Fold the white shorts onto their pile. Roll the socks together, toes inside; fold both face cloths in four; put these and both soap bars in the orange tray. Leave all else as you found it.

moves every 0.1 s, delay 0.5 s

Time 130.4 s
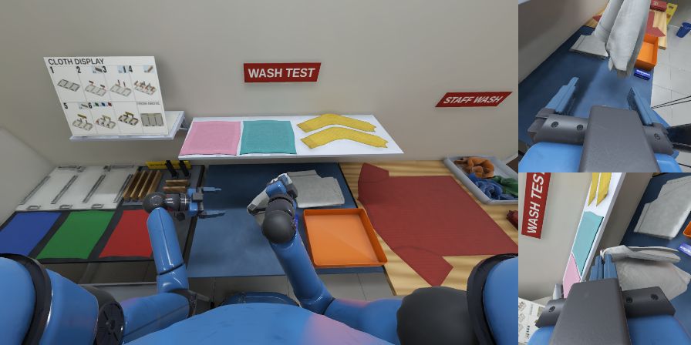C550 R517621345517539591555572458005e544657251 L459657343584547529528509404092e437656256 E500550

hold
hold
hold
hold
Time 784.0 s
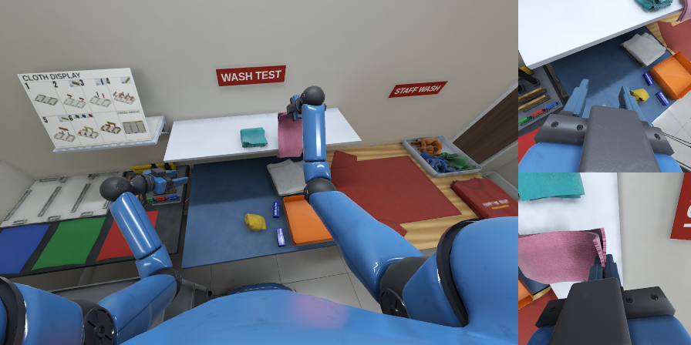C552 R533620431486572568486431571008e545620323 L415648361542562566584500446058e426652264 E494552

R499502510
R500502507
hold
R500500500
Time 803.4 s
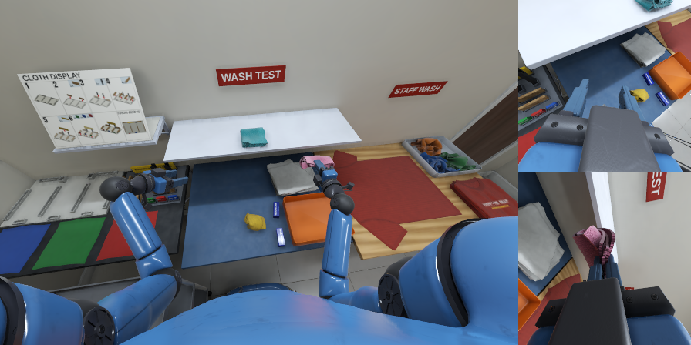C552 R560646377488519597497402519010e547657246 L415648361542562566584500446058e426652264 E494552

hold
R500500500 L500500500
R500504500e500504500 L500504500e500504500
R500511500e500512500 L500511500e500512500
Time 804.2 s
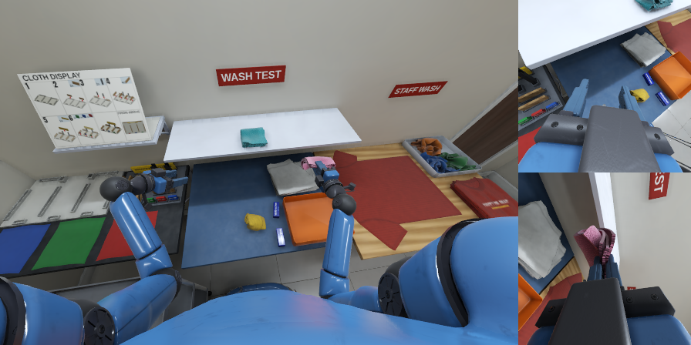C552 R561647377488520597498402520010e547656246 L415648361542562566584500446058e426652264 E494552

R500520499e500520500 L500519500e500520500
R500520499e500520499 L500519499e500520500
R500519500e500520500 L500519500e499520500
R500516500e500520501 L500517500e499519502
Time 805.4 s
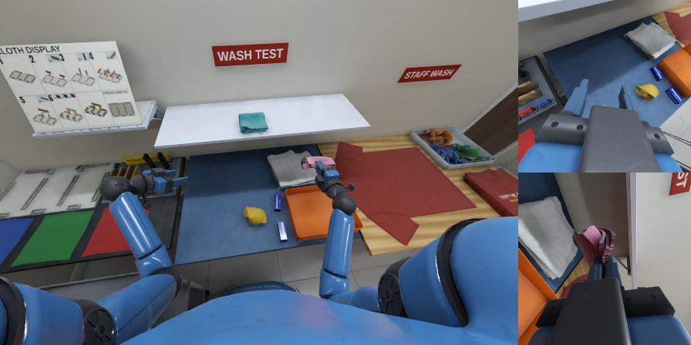C552 R561647377488520597498402520010e547657246 L415647361542562566584500446058e426652264 E494552

R508508498499500499500
R513513497498500499500
R516517497497500500500
R518519497496500500500
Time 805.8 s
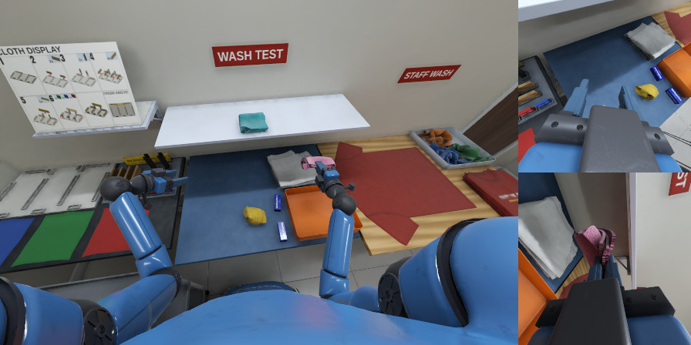C552 R561647377488520597498402520010e547657246 L415647361542562566584500446058e426652264 E494552

R518521497496500499500
R518521497497501499500
R517521497496501499500
R517522497496500499500
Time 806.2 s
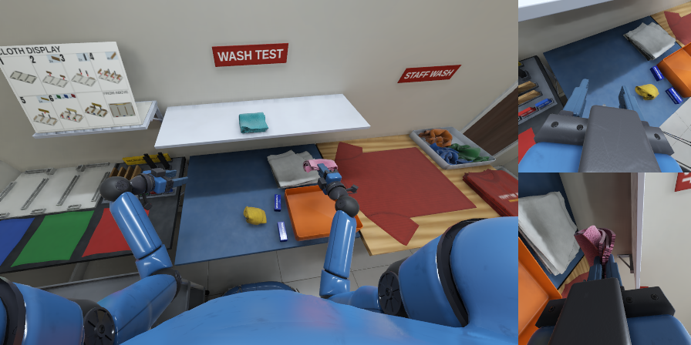C552 R566652376488522597497403522010e547657246 L415648361542562566584500446058e426652264 E494552

R517522498496500499500
R517522498496500500500
R517523497496500500500
R517523498496500499500
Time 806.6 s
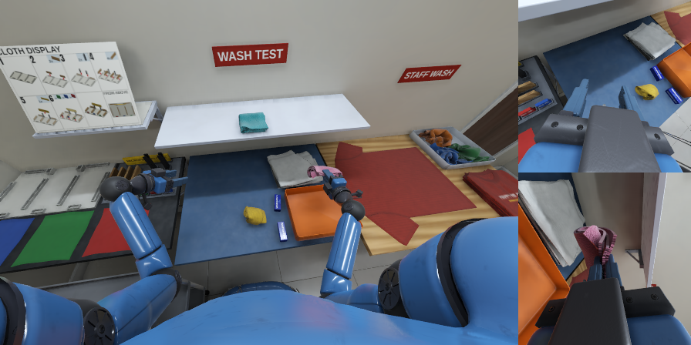C552 R574661375488528595496404527010e547657247 L415648361542562566584500446058e426652264 E494552

R517523498496500499500
R516523498495500499500
R515524498495500499500
R513525498496500499500
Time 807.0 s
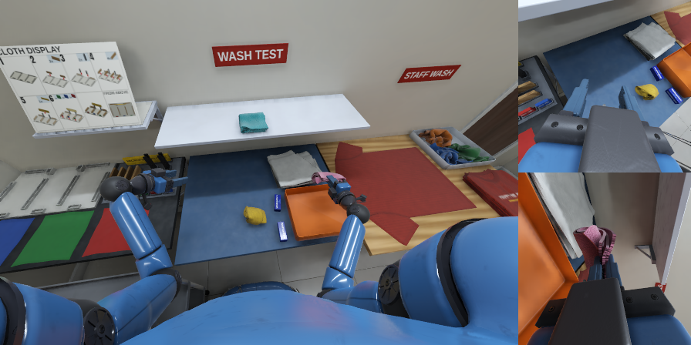C552 R581671374488533594496406533010e548657250 L415648361542562566584500446058e426652264 E494552

R510525498496501499500
R507524499496501499500
R505522499497500500500
R503518499498500500500
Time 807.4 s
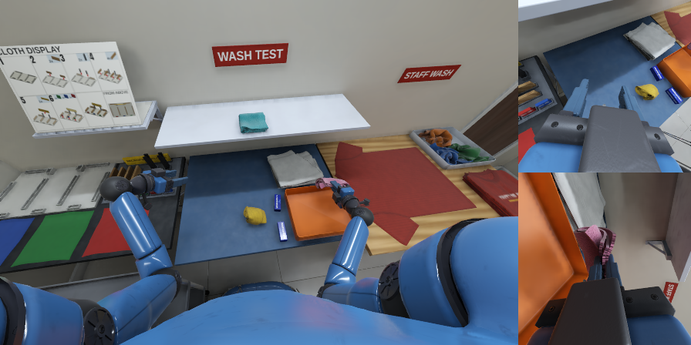C552 R589681373488539591495408538010e550657253 L415648361542562566584500446058e426652264 E494552

R502513499498500499500
R501506499
hold
hold
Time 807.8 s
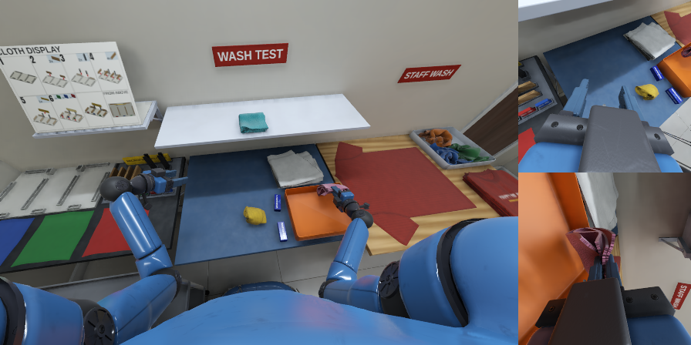C552 R593692372489544589494410543010e552656256 L415648361542562566584500446058e426652264 E494552

hold
hold
hold
hold
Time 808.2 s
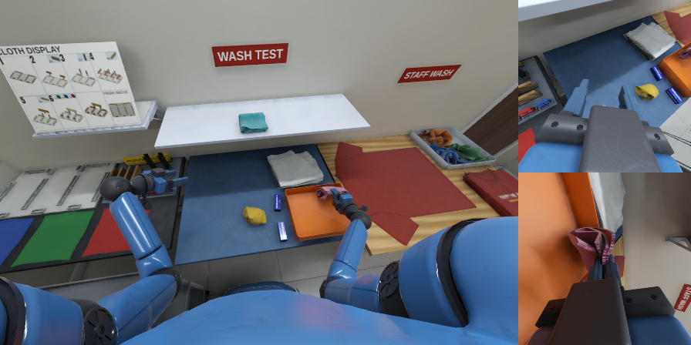C552 R593697372489545589494411545010e553656257 L415648361542562566584500446058e426652264 E494552

hold
hold
hold
hold
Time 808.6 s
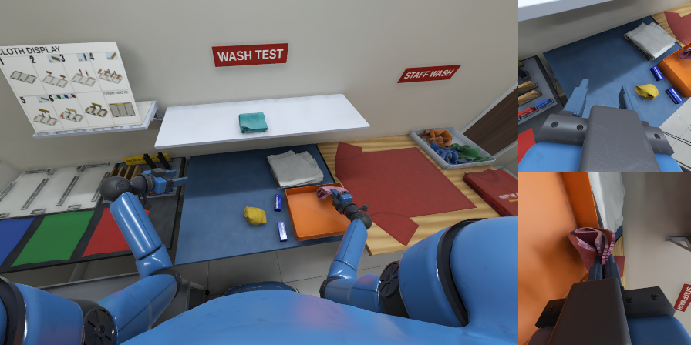C552 R593697372489545589494411545010e553656257 L415648361542562566584500446058e426652264 E494552

R500501502500500501500
R499502505501501501500
R499502508502501500500
R499503508503502500500
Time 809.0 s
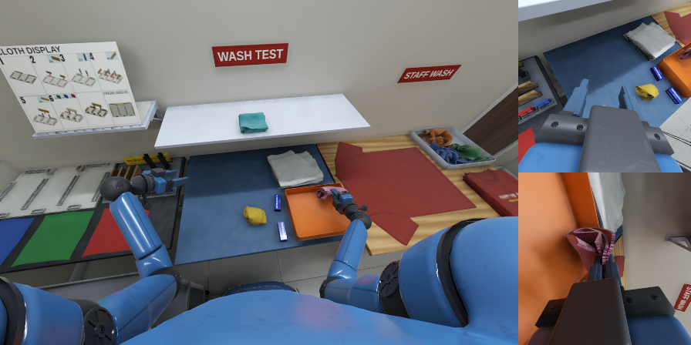C552 R593697372489545589494411545010e553656257 L415648361542562566584500446058e426652264 E494552

R499505506503502501500
R500507503503502501500
R500507500
R500508498500502500500
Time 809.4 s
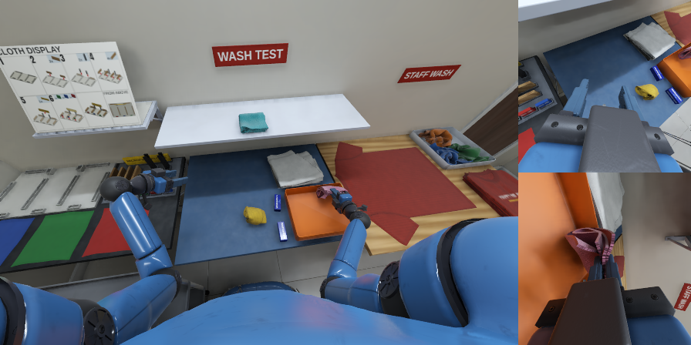C552 R593698374490544589495410543010e553656257 L415648361542562566584500446058e426652264 E494552

R500509496
R501509495
R501507493499500500500
R501506491498500500500
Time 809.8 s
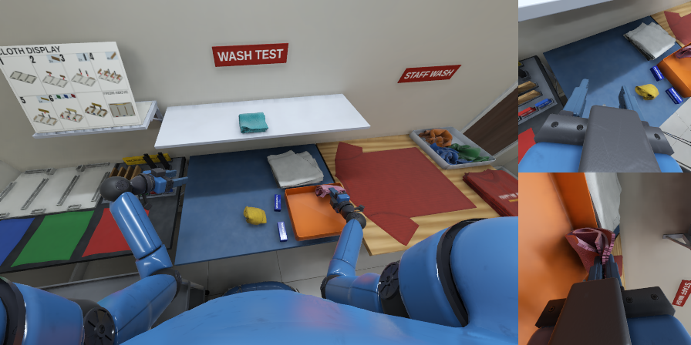C552 R593700376492540591497408539010e554656259 L415648361542562566584500446058e426652264 E494552

R501506491498500500500
R501506491498500500500
R501506491497500500500
R501506491496499500500
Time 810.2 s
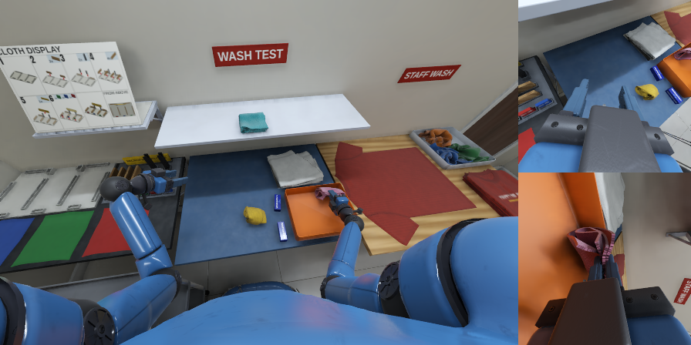C552 R593704374493540591497408540010e554656258 L415648361542562566584500446058e426652264 E494552

R501506492496499500500
R501506491495499500500
R500506491494499499500
R500507491493499499500
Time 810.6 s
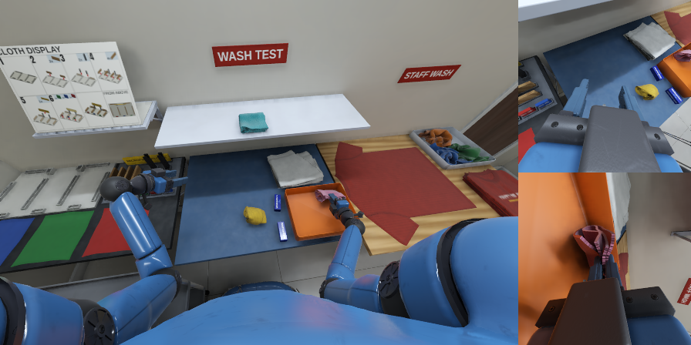C552 R593707370493543590497410543010e553656256 L415648361542562566584500446058e426652264 E494552

R501506491493499500500
R501505491494499500500
R501505493494499499500
R501503495
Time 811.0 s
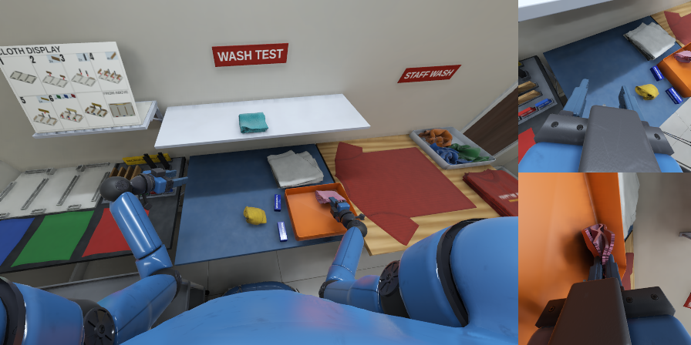C552 R594709366492549587496413548010e552656255 L415648361542562566584500446058e426652264 E494552

R501501498498500500500
hold
hold
hold
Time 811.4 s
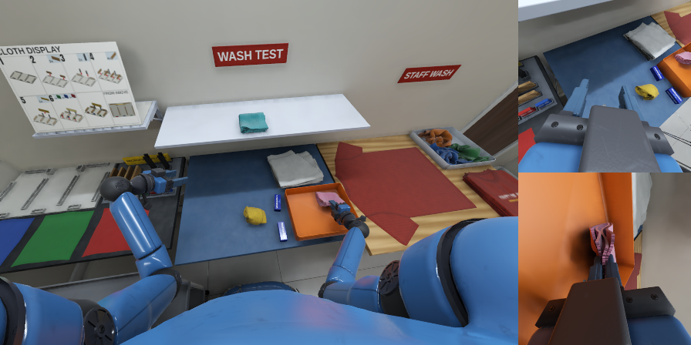C552 R594712362491556582494417556010e552656254 L415648361542562566584500446058e426652264 E494552

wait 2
R499503498496500499500
R500507497493500498500
R500508497492500498500
R500507498493500499513
R500504498495500500500
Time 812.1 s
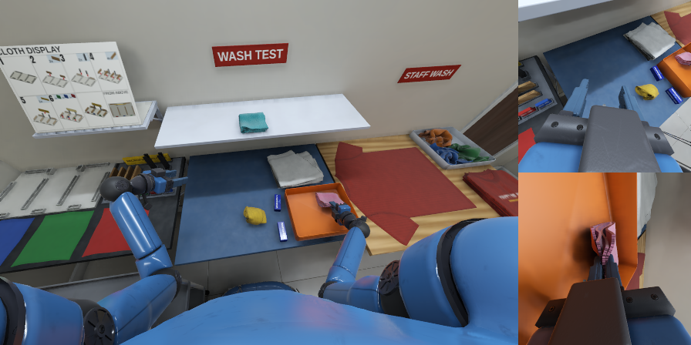C552 R594713361491558581494419558010e551656254 L415648361542562566584500446058e426652264 E494552

R500502499497500500524
R500500500
R500499500
R500499500499500500500
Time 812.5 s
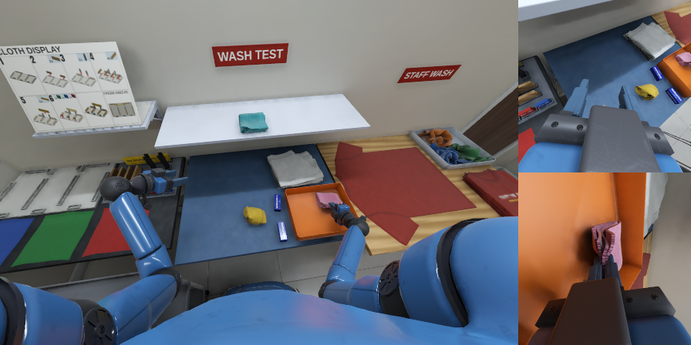C552 R594715361492564576493423564010e552656255 L415648361542562566584500446058e426652264 E494552

R500499499
R500499499499500500500
R500500498498500499500
R501500495496500499500
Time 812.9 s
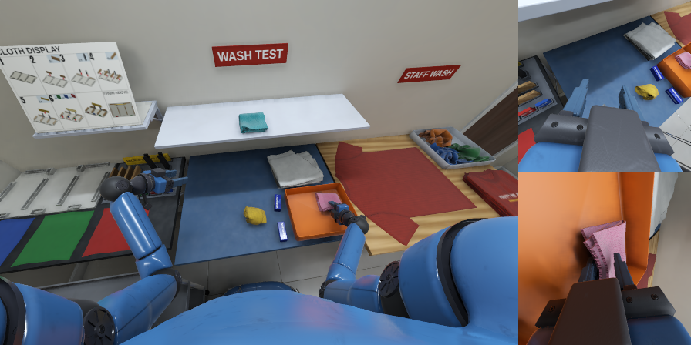C552 R594716360492568573493426567034e552656256 L415648361542562566584500446058e426652264 E494552

R501499492494500500500
R501498490493500499500
R501498489493500499500
R501497488495500500500
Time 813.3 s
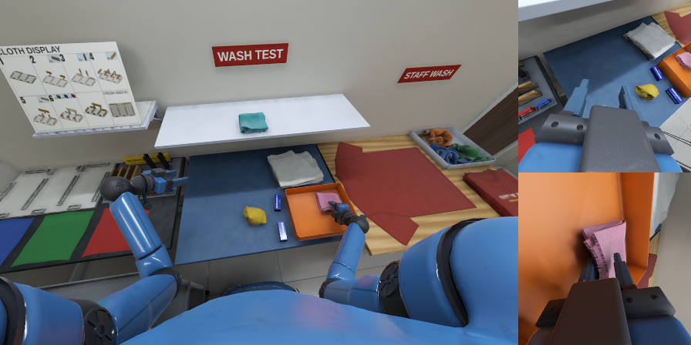C552 R594716360492569572493427568034e552656256 L415648361542562566584500446058e426652264 E494552

R502494487496500500500
R501490487
R501486489
R501482491501500500500
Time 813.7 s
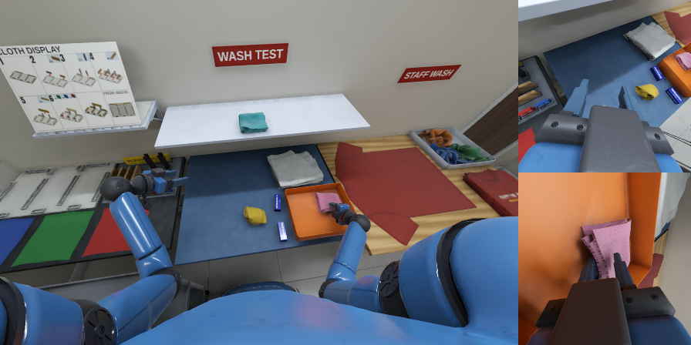C552 R595716357493575566492433574034e552656255 L415648361542562566584500446058e426652264 E494552

R501477493504500500500
R500472495506500501500
R500471497507499501500
R500482499505499500500
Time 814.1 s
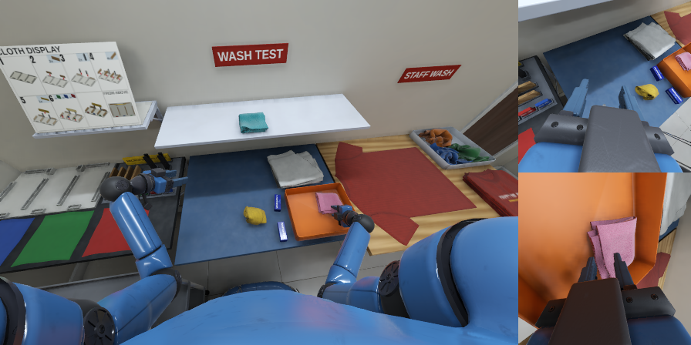C552 R595713351493579562491438578034e550657253 L415648361542562566584500446058e426652264 E494552

R500495500502500500500
hold
hold
hold
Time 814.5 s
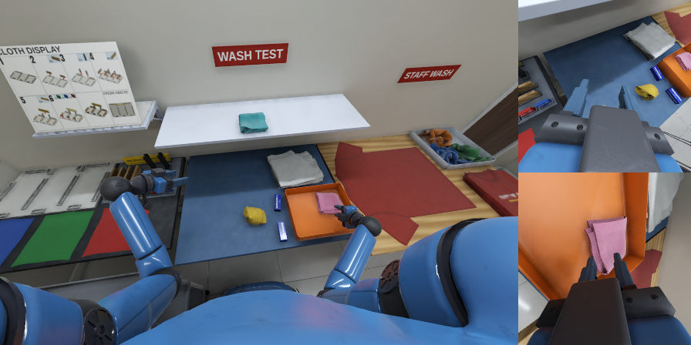C552 R595703348493575566492434575034e547657249 L415648361542562566584500446058e426652264 E494552

hold
R496492501501500501505
R492484503503500501514
R488477505504499501500
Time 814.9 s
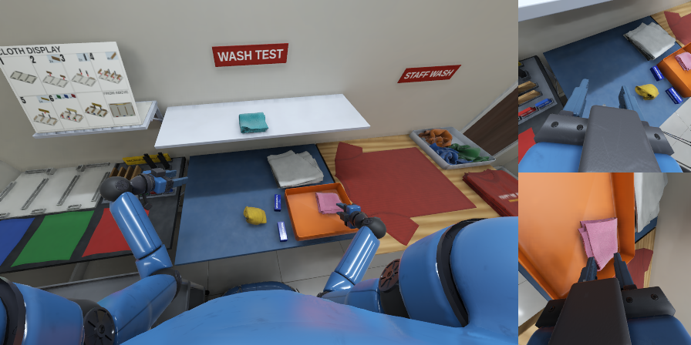C552 R595698348493572569491431572034e546657248 L415648361542562566584500446058e426652264 E494552

R485472506505499501524
R482470507506499501500
R479470508506499501517
R476471509505499501500
R475473509504500501506
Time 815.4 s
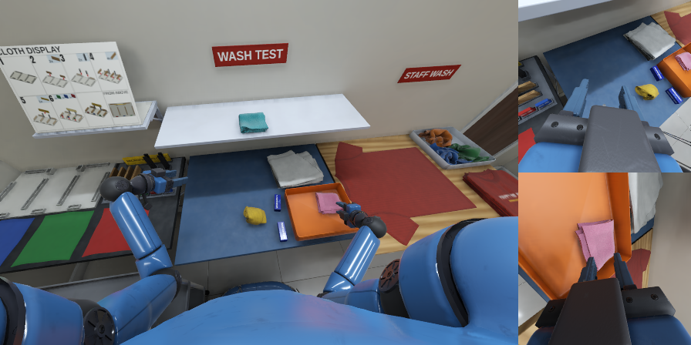C552 R594695348492571570492429570034e545657247 L415648361542562566584500446058e426652264 E494552

R473475510504500501500
R471476511504500501507
R470477511504500500500
R469478511504499500506
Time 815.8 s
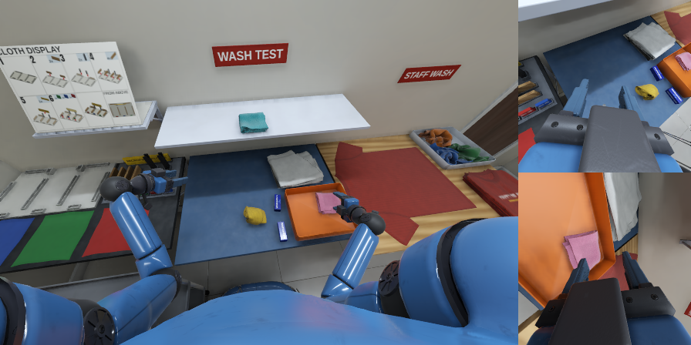C552 R586682352490564576492424564063e544656244 L415648361542562566584500446058e426652264 E494552

R468478512504499501500
R468479512504500501506
R468480512504500501500
R467480513504500501506
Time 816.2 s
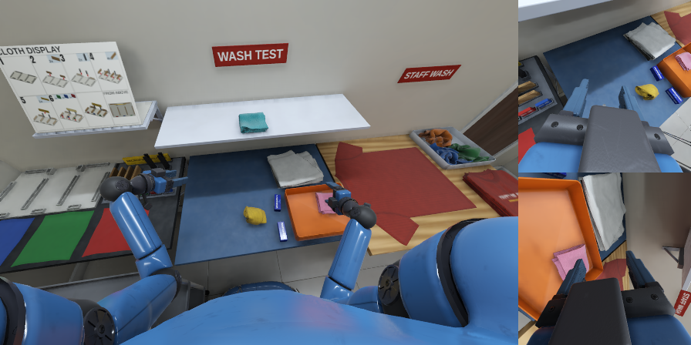C552 R574670356490560579493420559076e543656242 L415648361542562566584500446058e426652264 E494552

R468480513504500501500
R468481513503499501500
R468481513503499500500
R468481513503500500500
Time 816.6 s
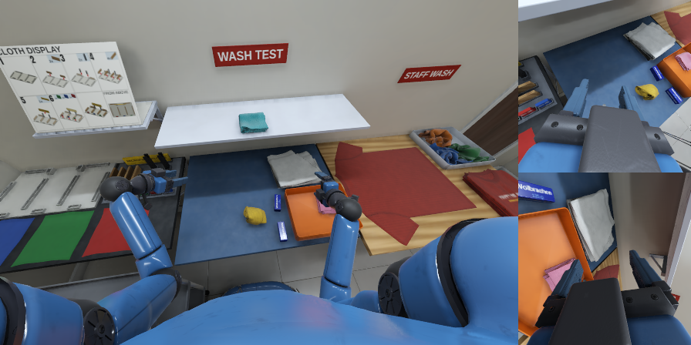C552 R560661362490555583493417555088e545656241 L415648361542562566584500446058e426652264 E494552

R467482513503500501500
R466482513503500501500
R466482514503500500500
R466482515503499500500
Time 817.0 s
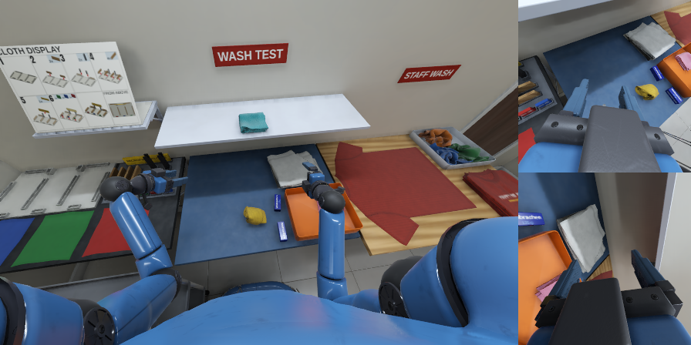C552 R545652368489550586494414550094e548656245 L415648361542562566584500446058e426652264 E494552

R466483515503499501500
R467484516503500501500
R468484517503500500500
R470485518503500500500
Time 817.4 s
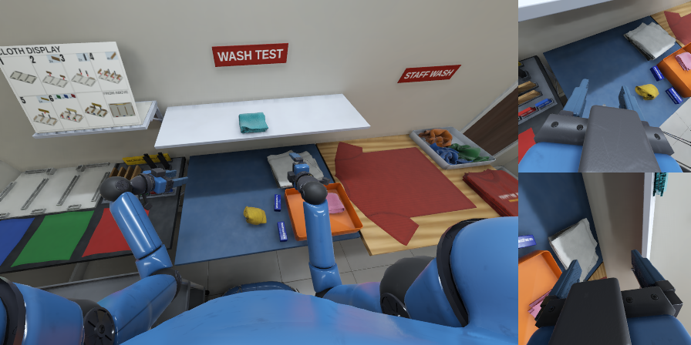C552 R530644374489546588495411546094e548657254 L415648361542562566584500446058e426652264 E494552

R472487519503500501500
R473488521503499501500
R475489524
R477491528
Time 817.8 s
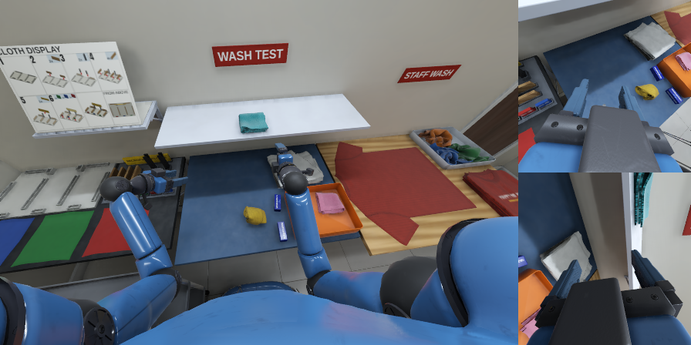C552 R515636381489542590495409542094e543655264 L415648361542562566584500446058e426652264 E494552

R481494532
R486497534
R493501533
R497506529
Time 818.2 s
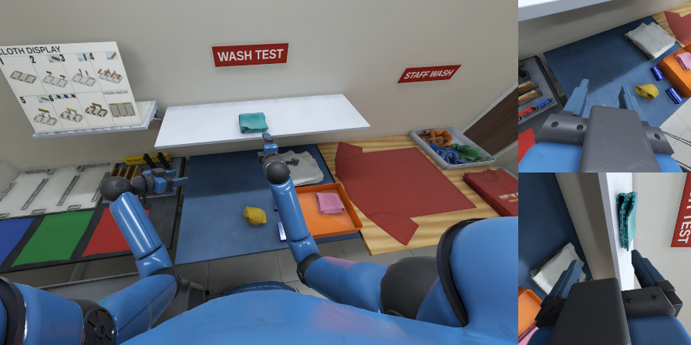C552 R502630390488538592496407538094e537652275 L415648361542562566584500446058e426652264 E494552

R499512519
R501515508
R501512502
R500508500
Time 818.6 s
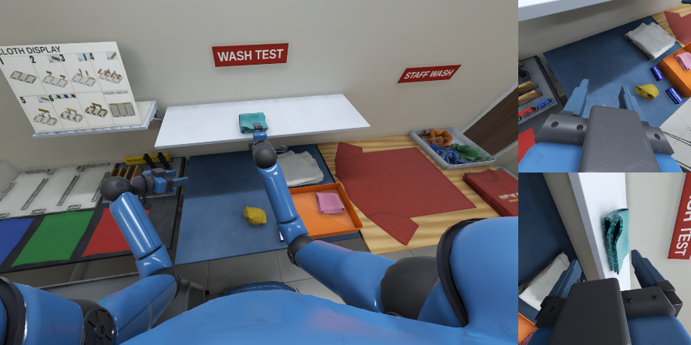C552 R494628404488538592495407537094e530647288 L415648361542562566584500446058e426652264 E494552

R500504499
hold
hold
hold
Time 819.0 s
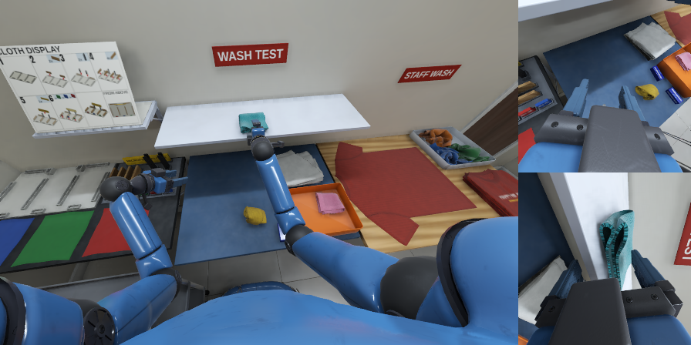C552 R493632413488538592496407537094e529644293 L415648361542562566584500446058e426652264 E494552

R501500500
R501502500
R500503500500501500500
hold
hold
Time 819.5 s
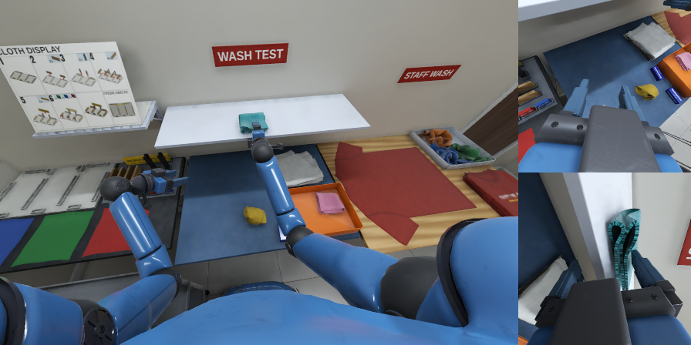C552 R493635413488538592495407537094e530644292 L415648361542562566584500446058e426652264 E494552

R500501500
R500501499
R501501497501500500500
R501501496
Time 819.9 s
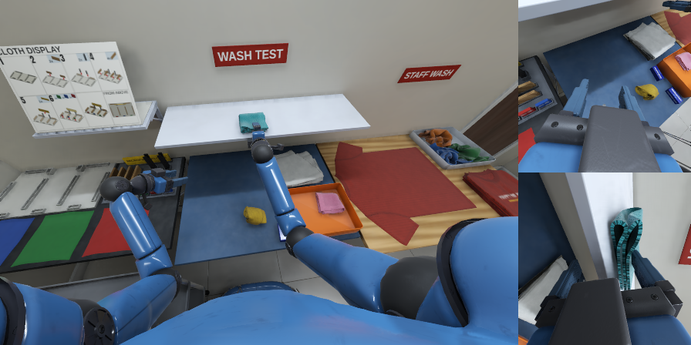C552 R493636413488537592496407537094e530644292 L415648361542562566584500446058e426652264 E494552

R501501494502500500500
R501500492502500500500
R501501491502500500500
R501501491503500500500
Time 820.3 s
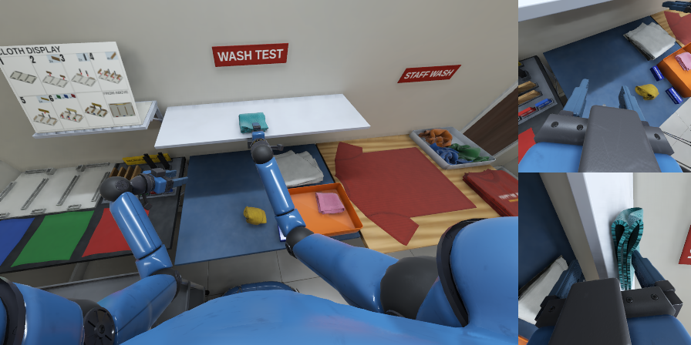C552 R493636413489537592496407537094e530644292 L415648361542562566584500446058e426652264 E494552

R501501491503500500500
R500501491503500501500
R500501491503500501500
R501501491502500500500
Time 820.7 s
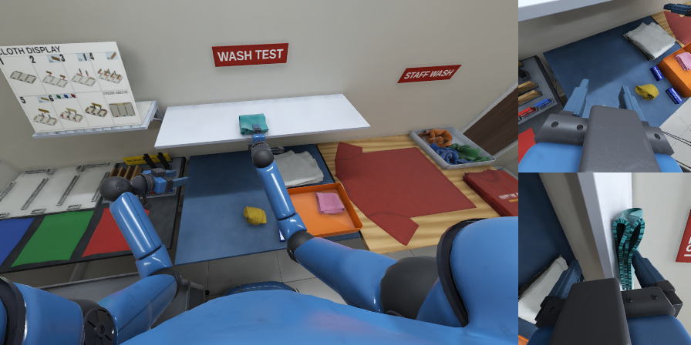C552 R493636410488535593496406534094e531646289 L415648361542562566584500446058e426652264 E494552

R501501491502500500500
R501501492503500500500
R501501492502500500500
R501501493502500500500
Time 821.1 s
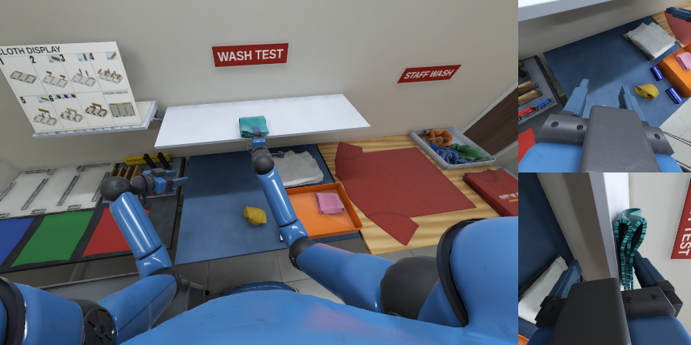C552 R494637406488530595497405530094e532649284 L415648361542562566584500446058e426652264 E494552

R501501495
R500501496501500500500
R500501498
R500501499
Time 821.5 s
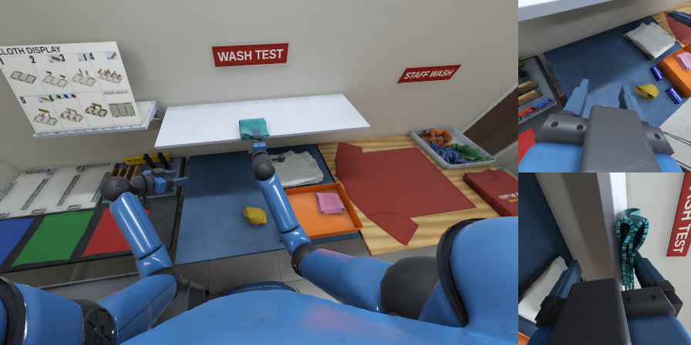C552 R494637402488526596497403526094e534650280 L415648361542562566584500446058e426652264 E494552

hold
hold
R500499501502499501481
R499497502505499501468
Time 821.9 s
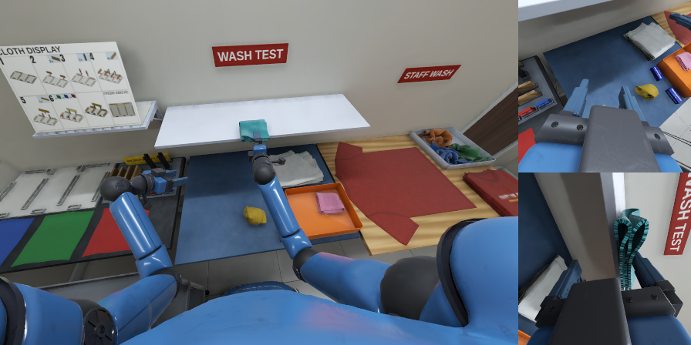C552 R494637400488524596497403524094e535651277 L415648361542562566584500446058e426652264 E494552

R499495503506500501500
R500493503506500501460
R500491502505500501464
R500491501503500501467
R500493501502500500500
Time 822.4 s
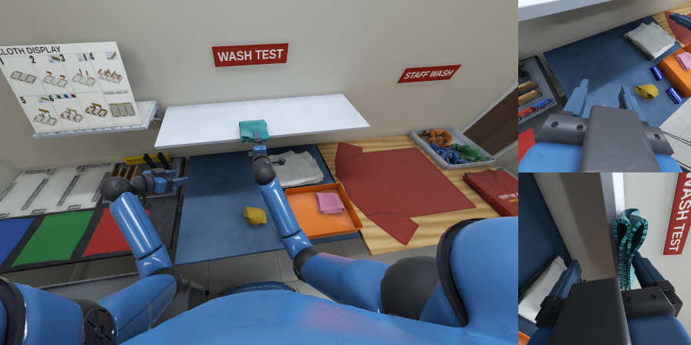C552 R494637400488522597497403522094e535652277 L415648361542562566584500446058e426652264 E494552

R501495501501500500486
R500495501501500500500
R500496500501500500493
R500495499501500500500
